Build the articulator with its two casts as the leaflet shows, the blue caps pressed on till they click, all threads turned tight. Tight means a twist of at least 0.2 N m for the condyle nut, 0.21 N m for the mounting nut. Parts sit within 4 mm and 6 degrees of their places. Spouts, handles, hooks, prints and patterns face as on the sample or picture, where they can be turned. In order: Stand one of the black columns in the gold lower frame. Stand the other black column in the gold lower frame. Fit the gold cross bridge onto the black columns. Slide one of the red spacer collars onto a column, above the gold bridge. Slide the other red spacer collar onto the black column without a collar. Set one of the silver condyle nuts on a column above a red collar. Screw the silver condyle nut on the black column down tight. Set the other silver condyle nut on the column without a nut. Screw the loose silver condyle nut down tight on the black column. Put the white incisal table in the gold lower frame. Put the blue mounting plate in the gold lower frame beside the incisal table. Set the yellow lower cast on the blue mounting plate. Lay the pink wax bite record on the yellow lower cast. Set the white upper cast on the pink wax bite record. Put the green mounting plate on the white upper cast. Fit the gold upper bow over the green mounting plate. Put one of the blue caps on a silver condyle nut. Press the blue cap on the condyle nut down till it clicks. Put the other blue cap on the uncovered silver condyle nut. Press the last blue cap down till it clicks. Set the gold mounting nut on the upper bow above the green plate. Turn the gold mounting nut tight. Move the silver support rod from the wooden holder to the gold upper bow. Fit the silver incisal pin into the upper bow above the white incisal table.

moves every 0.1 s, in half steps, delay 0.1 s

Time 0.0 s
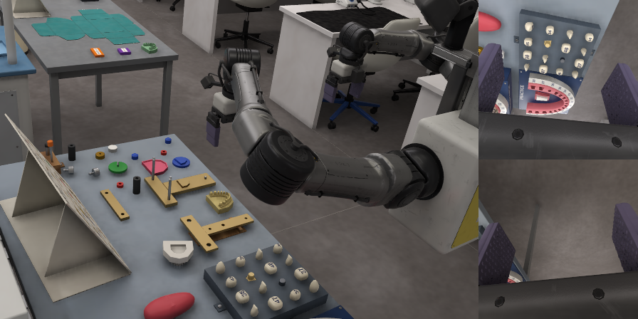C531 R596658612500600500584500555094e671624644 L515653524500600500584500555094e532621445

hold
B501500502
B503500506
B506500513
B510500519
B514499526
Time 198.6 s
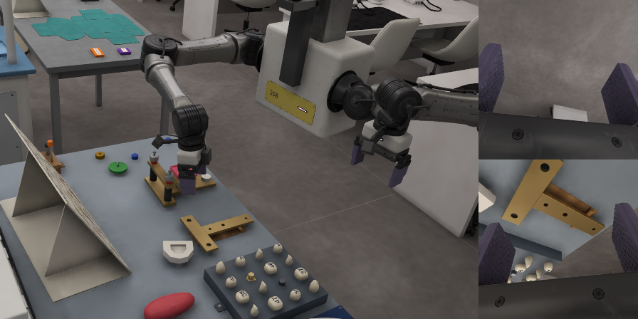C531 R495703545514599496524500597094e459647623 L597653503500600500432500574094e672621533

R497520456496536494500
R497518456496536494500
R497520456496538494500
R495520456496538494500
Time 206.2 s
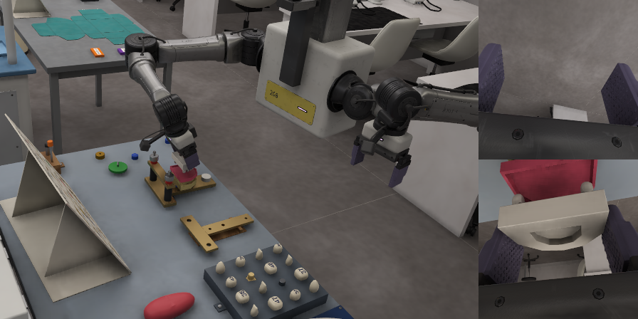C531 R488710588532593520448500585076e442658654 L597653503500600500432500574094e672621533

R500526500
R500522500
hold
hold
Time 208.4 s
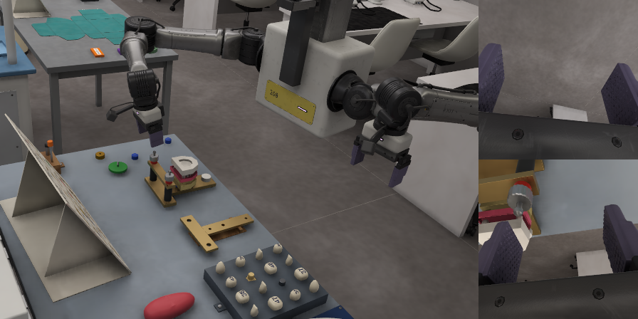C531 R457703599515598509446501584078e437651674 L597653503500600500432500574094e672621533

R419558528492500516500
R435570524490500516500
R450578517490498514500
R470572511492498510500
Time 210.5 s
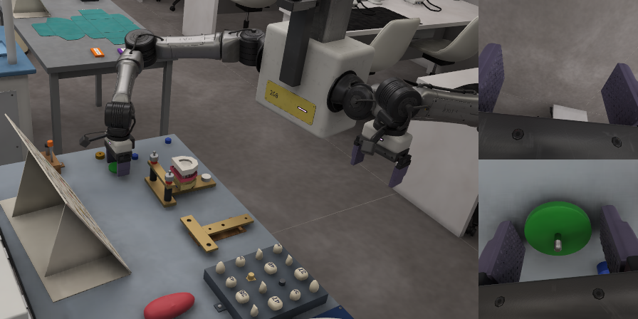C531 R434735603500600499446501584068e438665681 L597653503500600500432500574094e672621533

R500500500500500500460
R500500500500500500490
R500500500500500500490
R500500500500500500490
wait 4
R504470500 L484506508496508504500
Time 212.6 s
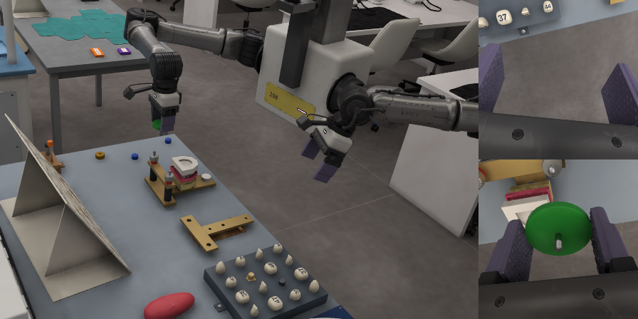C531 R470685593500600499448501585056e439642670 L564667524464593494485501599094e663622526

R581426476e521444443 L439524541501534522500
R568440480 L439524541501532522500
R548462487 L439526541503532522500
R526478493 L439524543503534522500
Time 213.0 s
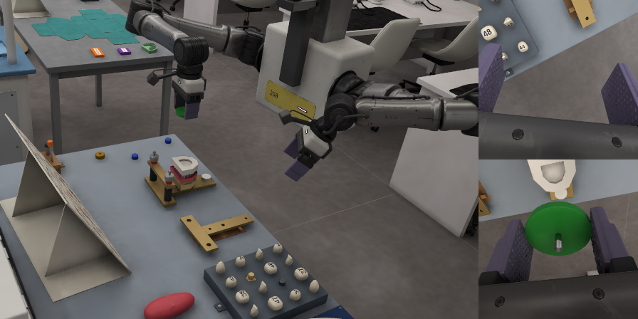C531 R485672588499600499449500586056e442632659 L552672532450587504508500600094e656618522

R510492498 L439522543505534522500
L439522543505532522500
L439522541506532520500
L439524543508532520500
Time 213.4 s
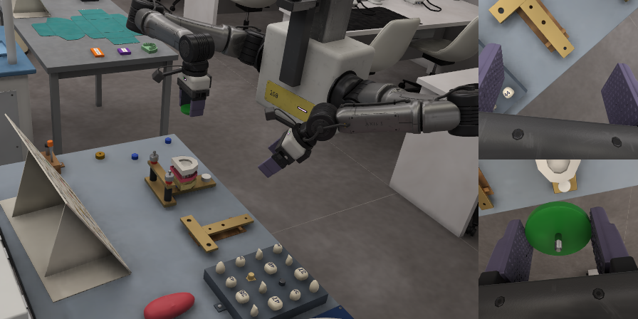C531 R487670588500600499449500586056e444630657 L540676541441578519531500595094e645616518

R498500498 L441524543508532520500
L441524543510532520500
L441522543510532518500
L443522541512532518500e431554470
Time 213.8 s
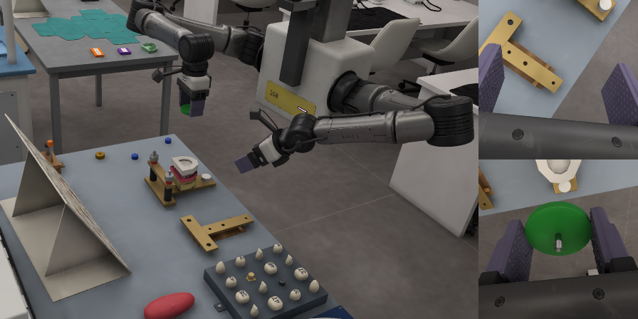C531 R487670588500600499449500586056e444630657 L528681551438568538552500585094e631620511

L447522541512532518500e435554474
L457518533510526514500e446546481
L469514525508518510500e458532489
L482506512e478516495
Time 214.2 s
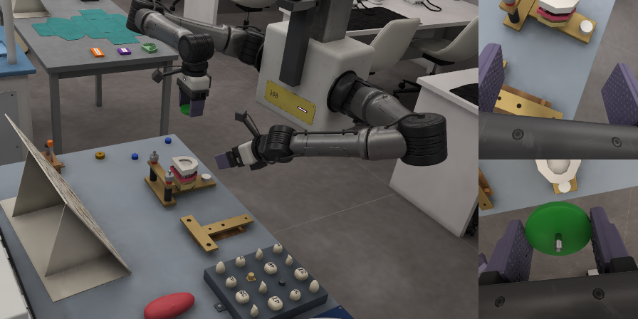C531 R487670588500600499449500586056e444630657 L518685558441559555569500573094e618630506

hold
hold
hold
R500530500500508500500 L514494490496492496500
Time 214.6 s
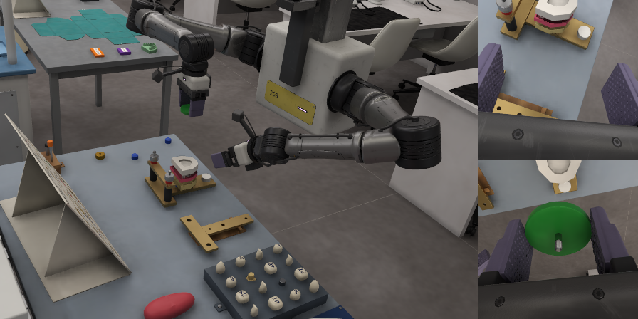C531 R487670588500600499449500586056e443630657 L516686559441557557570500571094e615632505

R500562500500516500500 L529488475494484492500
R502594500500522500500 L545482463490476488500
R502606500500524500500 L555480459488470484500
R500614500500526500500e492556496 L557476457488468482500
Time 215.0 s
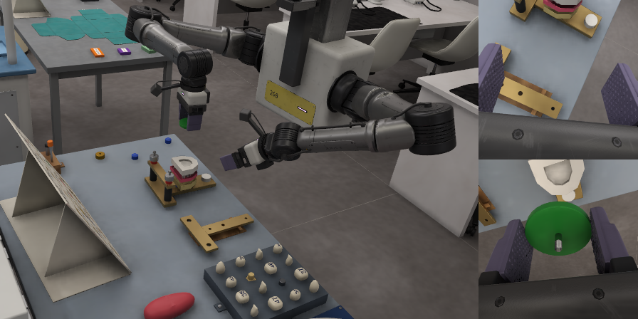C531 R487687588500600499461500592056e442639656 L524683553438565544558500581094e624619510

R498610500500526500500e496552494 L557476457490468482500e547404555
R500590502500520500500 L557478455492466480500e543410559
R500564502500514500500 L559476455492466480500e542418563
R500534500498508502500 L559476457492468480500
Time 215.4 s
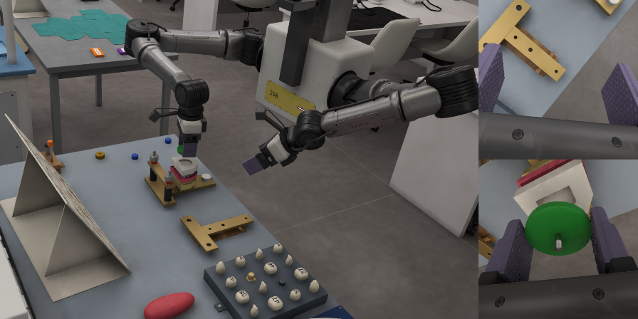C531 R487705588500600500475500597056e441647655 L535678545438574527540500592094e631605518

L559476457491468478500
R500500500500500500500 L559476455493468478500
L559476455495466478500
L561476457497466478500
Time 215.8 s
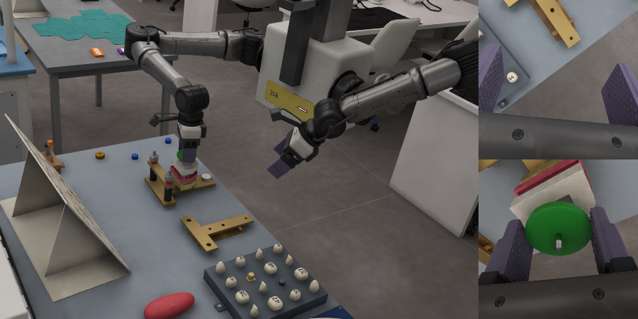C531 R487707588499600499477501597056e441649655 L547673536445583510518500598094e640593531

L561476457497468478500e539478545
L561476457499468478500e543492535
L561476457501468478500e543502527
L563476458501466478500e541504525
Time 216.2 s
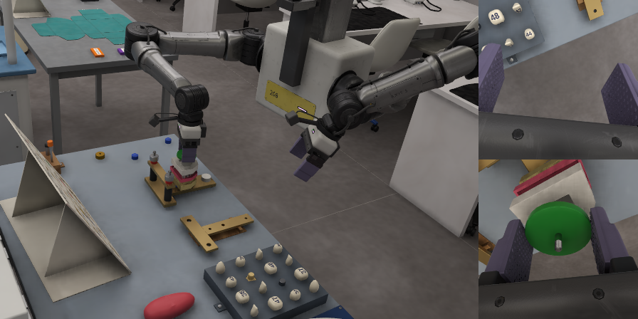C531 R487707588499600499477501597056e441649655 L561668526459591497492499600094e651589541

L563476458501466478500e538510519
L563476458503468478500
L561474459505468478500
L561474461507468478500e518500520
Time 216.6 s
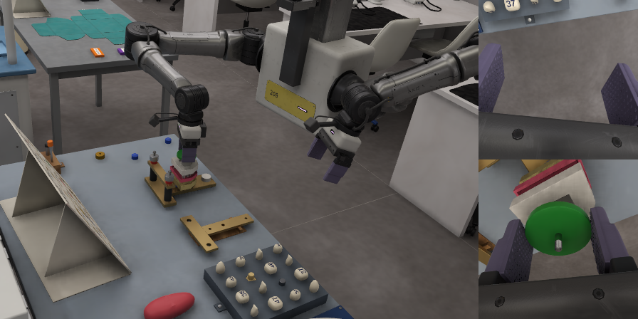C531 R487707588499600499477501597056e441649655 L572664519472596492472500596094e657590544

L561474461508466480500e518506514
L561474461510466480500e516506510
L563472460510468480500e516508504
L561476463512468482500e512506504
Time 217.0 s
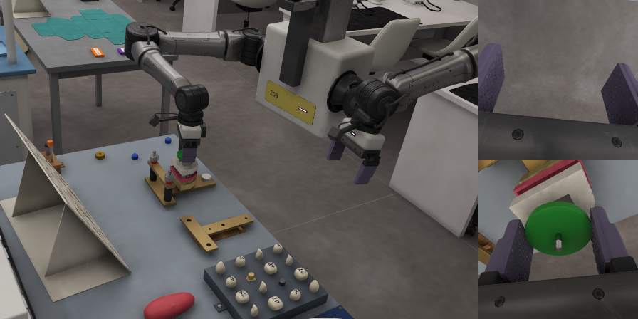C531 R487707588499600499477501597056e441649655 L585658511487599493450500587094e661590548

L557476465512470484500
R500500500 L547480471510474486500
L534486479506482490500e500500500
L518494490504490494500e504506496
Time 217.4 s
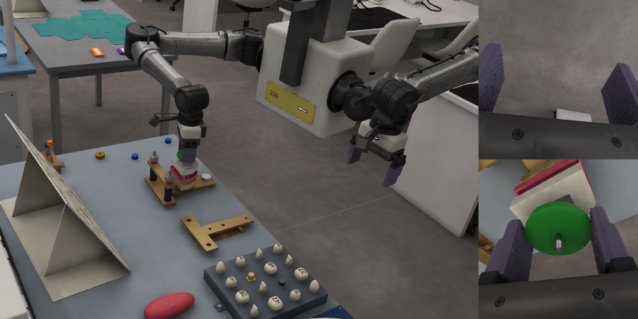C531 R487707588499600499477501597056e441649655 L595654504498600499434499575094e662590549

hold
L500500500
hold
R500502500
R500512500
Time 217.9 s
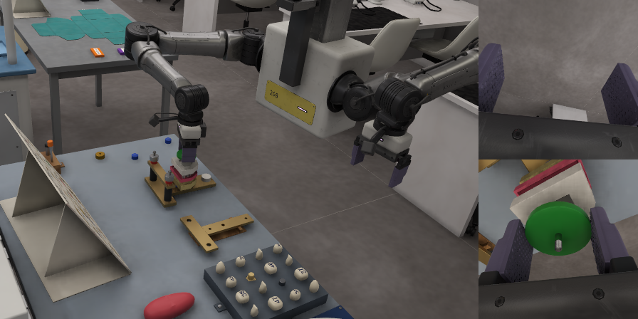C531 R487707588499600499477501597056e441649655 L597653503500600500432500573094e663591549

R500522500
R500526500
R500524500
R500516500
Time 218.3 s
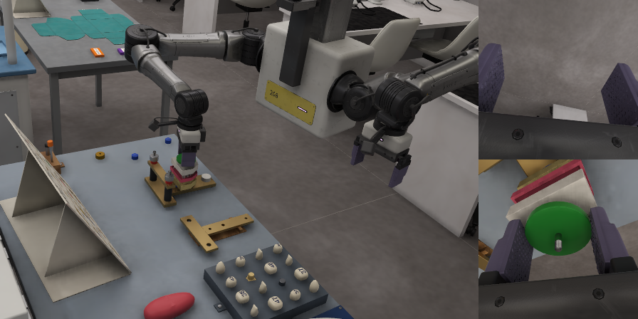C531 R487711588499600499477501597056e441651654 L597653503500600500432500574094e663591549

hold
hold
R500498500
R500486500
R500476500
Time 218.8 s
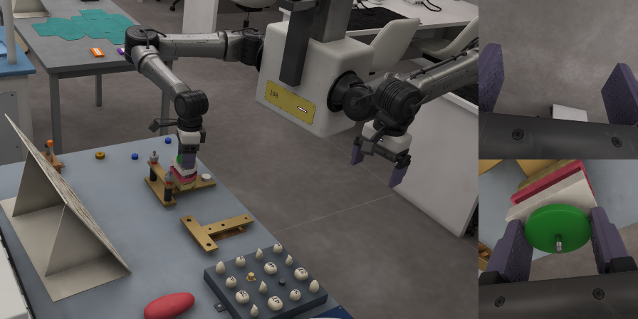C531 R487711588499600499477501597056e441651654 L597653503500600500432500574094e663591549

R500474500
R500484500
hold
R500498500
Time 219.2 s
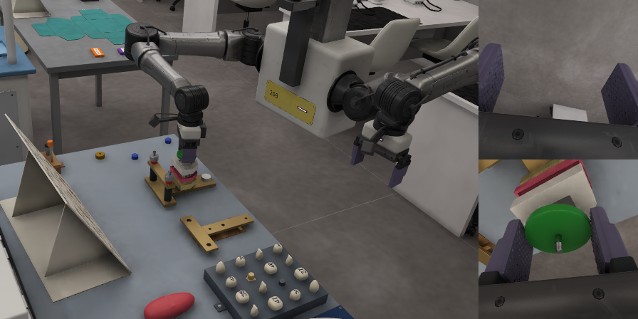C531 R487707588499600499477501597056e441650655 L597653503500600500432500574094e663591549

hold
hold
hold
R500504500502508496500
R500508500502514492500
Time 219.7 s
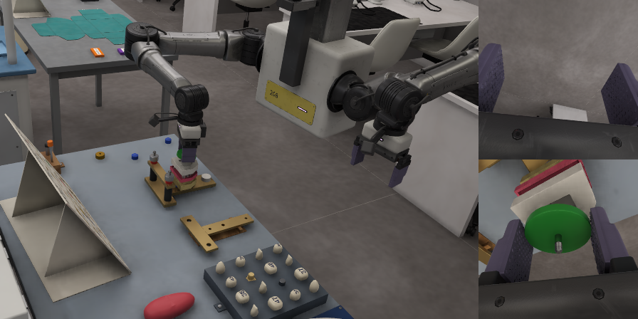C531 R487707588499600499477501597056e441649655 L597653503500600500432500574094e663591549

R500512500502518490500
R500512500502518490500
R500512500502514492500
R500512500
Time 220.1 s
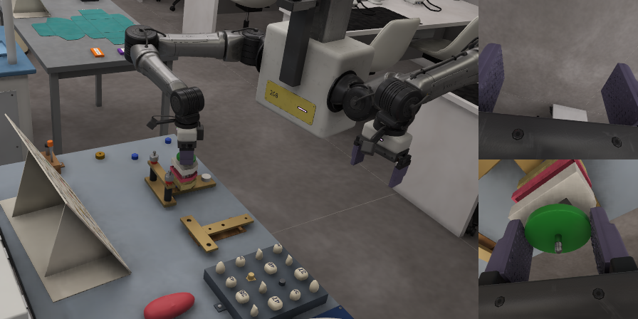C531 R487709588506600501489500599056e441652656 L597653503500600500432500574094e663591549

R502516500
R502516500
hold
hold
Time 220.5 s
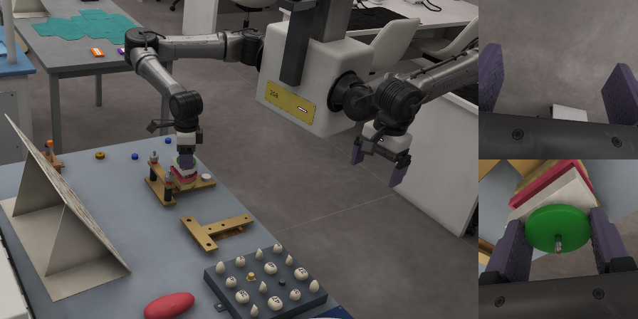C531 R487712588507600501491500600056e441654656 L597653503500600500432500574094e663591549

hold
R500502500500500500512
hold
hold
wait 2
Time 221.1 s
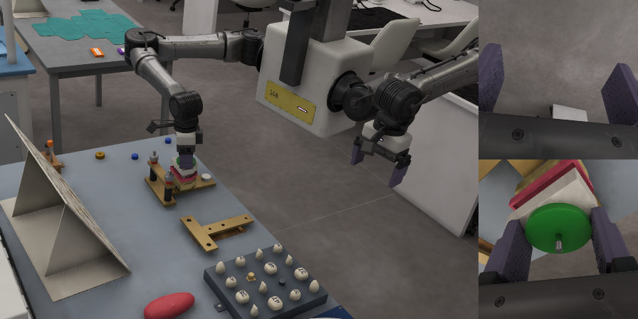C531 R487713588508600501491500600062e441654656 L597653503500600500432500574094e663591549

hold
R500488502
R500466500
R502448494500498500488
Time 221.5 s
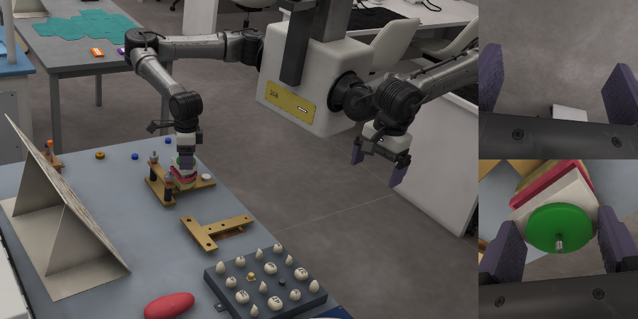C531 R487712588507600501491500600068e441654656 L597653503500600500432500574094e663591549

R508444486500494500500
R519458466500488502500
R537482439500482504500e526484429
R546508421500478504500e538498409
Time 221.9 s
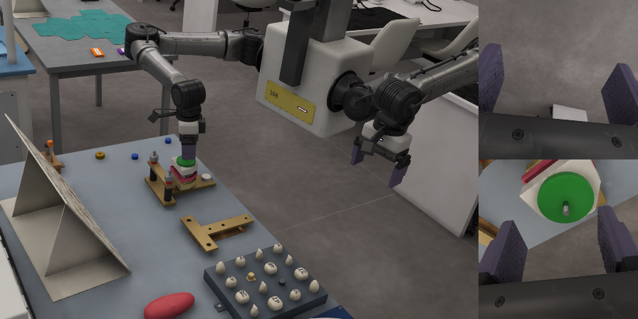C531 R489702585507600501487500599065e442649653 L597653503500600500432500574094e663591549

R550524415498478504500e546508405
R550536415498478502500
R550542417498478502500
R548546419498476504500
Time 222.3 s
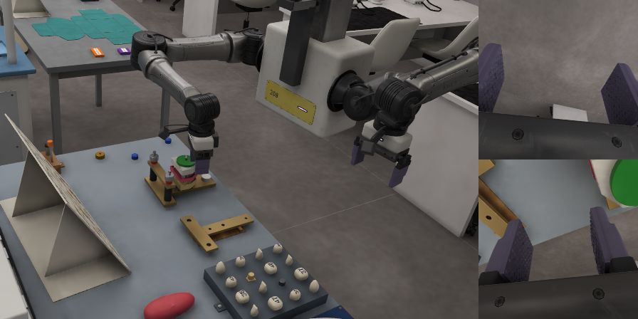C531 R499705568504600501472500596056e451650634 L597653503500600500432500574094e663591548

R548548419496476504500
R546550421496478504500
R544550423498478504500
R538544433498480502500
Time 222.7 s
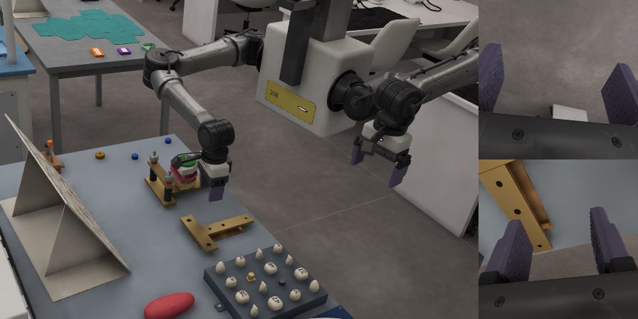C531 R509715551502600501456500590056e463656618 L597653503500600500432500574094e663591548

R531536449498486502500
R517524470498492502500
hold
hold
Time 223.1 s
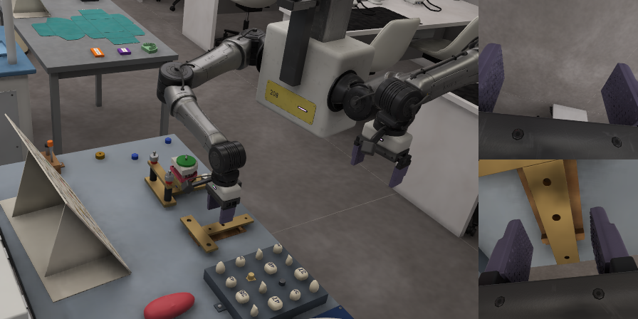C531 R515722540500600500447500585056e474661609 L597653503500600500432500574094e663591548

R498500500
hold
R494512496
R484534488
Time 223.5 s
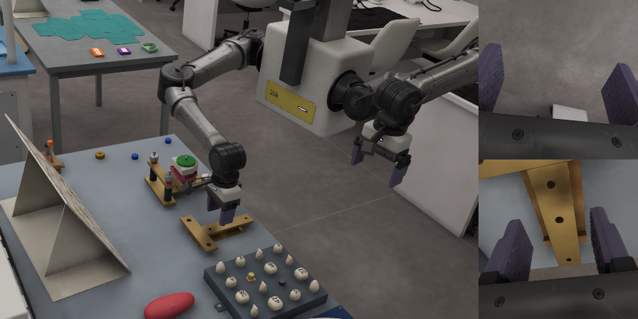C531 R515723540500600500446500584056e474661609 L597653503500600500432500574094e663591548

R482548486
R488548492
R496534496
R498516500
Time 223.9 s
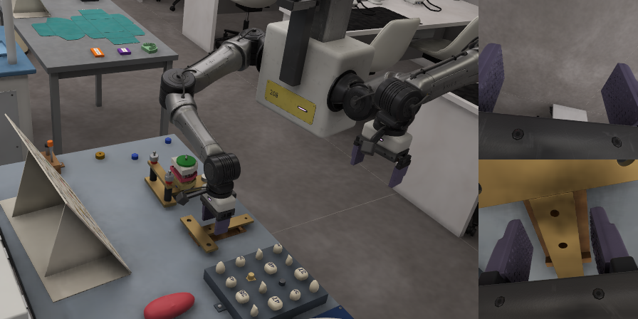C531 R512731538500600500446500584056e476666608 L597653503500600500432500574094e663591548

hold
hold
R500500500500498500460
R500500500500498500460
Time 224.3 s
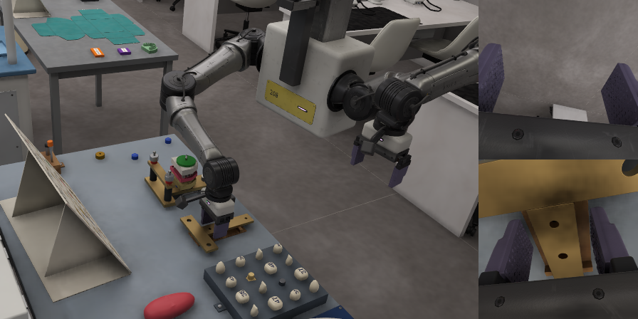C531 R512733538500600500446500584056e476667608 L597653503500600500432500574094e663591548

R500500500500500500460
R500500500500500500460
R500500500500500500460
R500500500500500500464
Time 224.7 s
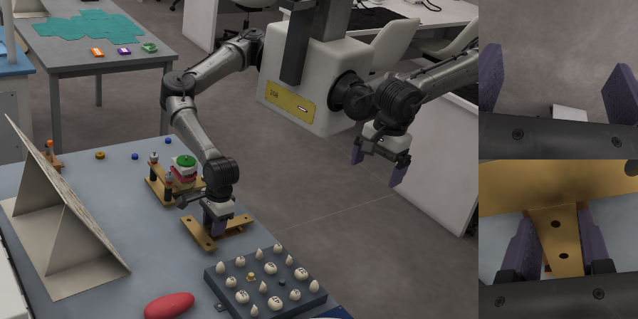C531 R512733537500600500446500584036e476667608 L597653503500600500432500574094e663591548

hold
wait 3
R498474500
R498446502
R492418508500502500500
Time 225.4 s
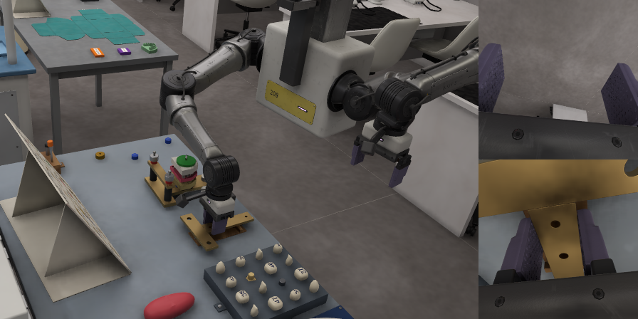C531 R512728538500600500446500584035e475664609 L597653503500600500432500574094e663591548

R484406520
R475406535500502500500
R467414549
R458430563500502500500
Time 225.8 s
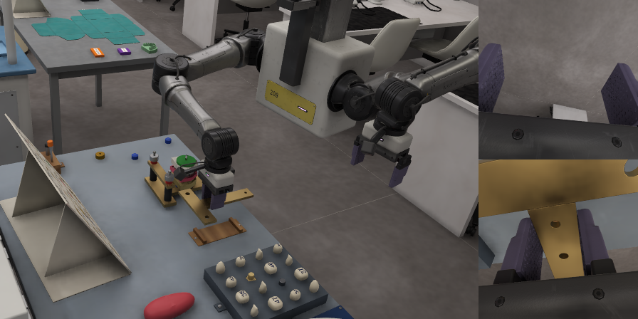C531 R508712543500600499447500585035e469656612 L597653503500600500432500574094e663591548

R450446573
R444464579
R442476583502502500500
R442486587
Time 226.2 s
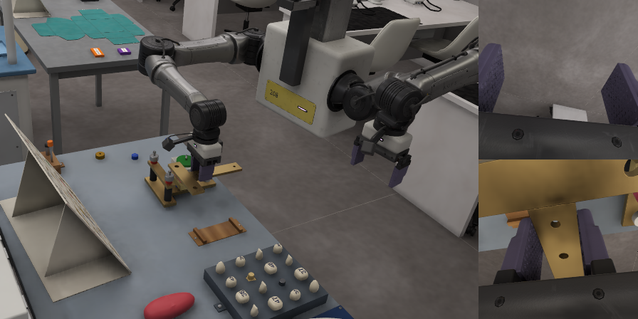C531 R498701558500600499447501585035e457648625 L597653503500600500432500574094e663591548

R442496587e446490591
R442504587500502500500e450494595
R444510581e458500591
R456510565
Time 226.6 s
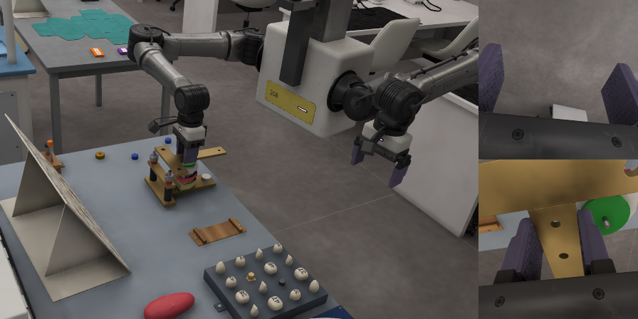C531 R486701576499600499449501586035e446646644 L597653503500600500432500574094e663591549

R469510545502502500500
R485506522
hold
hold
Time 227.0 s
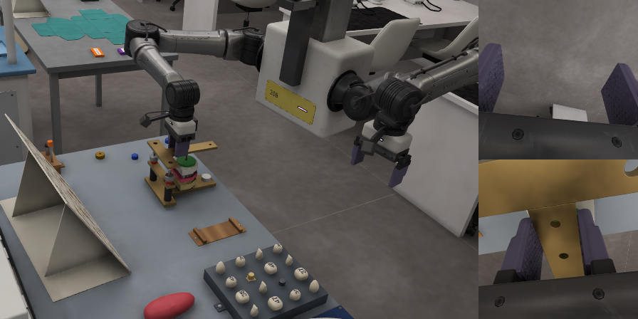C531 R481703584500600500450500586035e441647655 L597653503500600500432500574094e663591549

hold
R498508500500500498500
R498516500
R500520500
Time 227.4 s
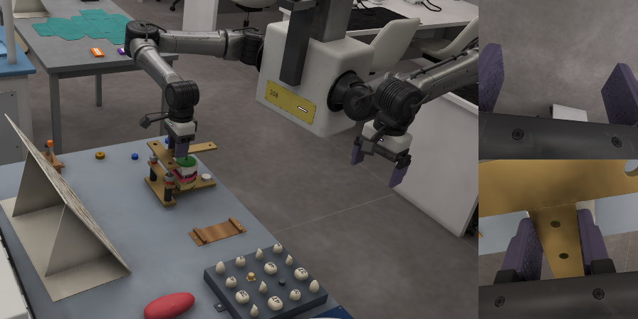C531 R481704584500600500450500586035e441648655 L597653503500600500432500574094e663591549

R500516500
R500514500
R500512500
R500508500
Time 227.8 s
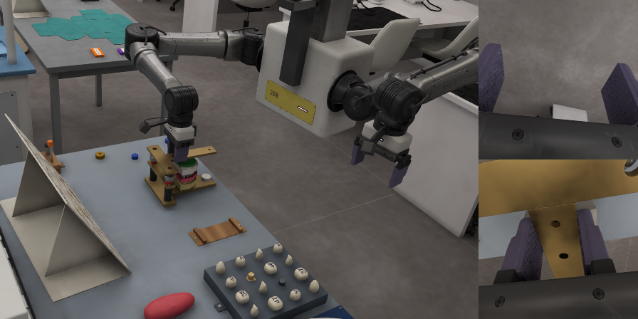C531 R481707584500600500450500586035e441650655 L597653503500600500432500574094e663591549

hold
hold
hold
R500508500
R500518500
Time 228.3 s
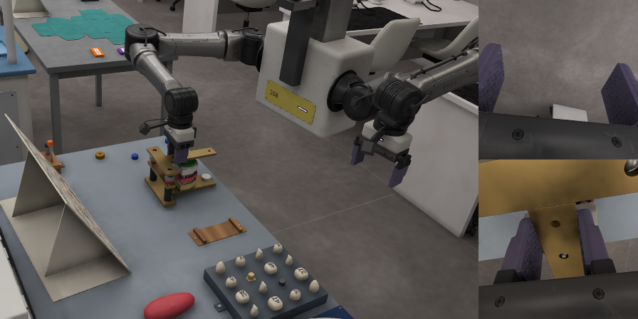C531 R481708584500600500450500586035e441651655 L597653503500600500432500574094e663591549

hold
R500504500
hold
hold
R500502500500500500512
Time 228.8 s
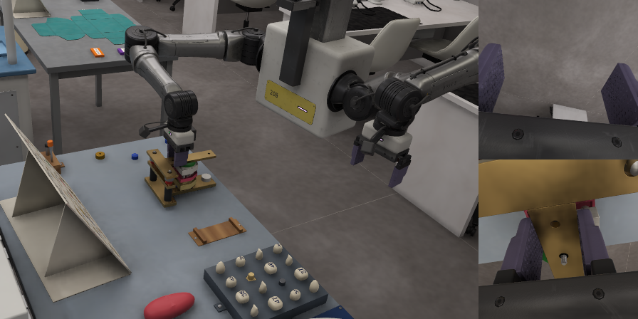C531 R481711584500600500450500586035e441652655 L597653503500600500432500574094e663591549

hold
hold
hold
hold
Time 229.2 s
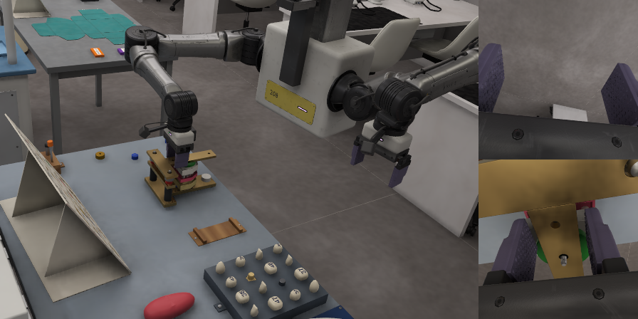C531 R481711584500600500450500586047e441652655 L597653503500600500432500574094e663591549

hold
R498492502500500500495
R494476506
R480466520
R457470545500498500500
